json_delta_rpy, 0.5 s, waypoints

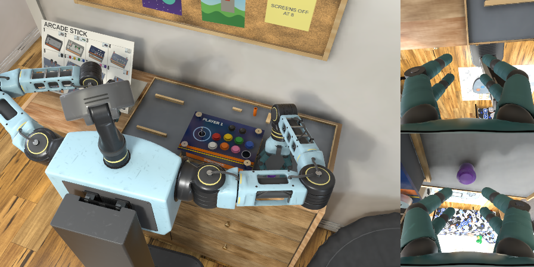R 327 -403 77, -44 -4 -90, 10 -100 -1, 43, tips 19 -30 131, 19 30 131, -19 30 131, -19 -29 131. L 334 212 161, 0 0 -100, -17 -98 0, 44, tips 18 30 131, 19 -30 132, -19 -30 131, -19 30 131. Base. Camera -392 -354 1227, 57 17 -81, 26 -96 -1

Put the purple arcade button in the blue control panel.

{"right": {"position": {"x": 0.4, "y": -0.3, "z": -33.5}, "rotation": {"roll": -0.1, "pitch": -0.3, "yaw": 0.0}, "thumb": {"thumb_x": 0.0, "thumb_y": 0.4, "thumb_z": -0.1}, "index": {"index_x": 0.0, "index_y": 0.3, "index_z": -0.3}, "middle": {"middle_x": 0.0, "middle_y": 0.1, "middle_z": -0.4}, "ring": {"ring_x": 0.0, "ring_y": -0.6, "ring_z": -0.4}}, "left": {"position": {"x": -0.2, "y": 0.2, "z": -0.1}, "thumb": {"thumb_x": 0.0, "thumb_y": 0.2, "thumb_z": 0.0}, "index": {"index_x": 0.0, "index_y": -0.3, "index_z": 0.0}, "middle": {"middle_x": 0.0, "middle_y": -0.3, "middle_z": 0.0}, "ring": {"ring_x": 0.0, "ring_y": 0.3, "ring_z": 0.0}}, "base": {"forward": 0.0, "left": -0.1, "turn_left": 0.0}}
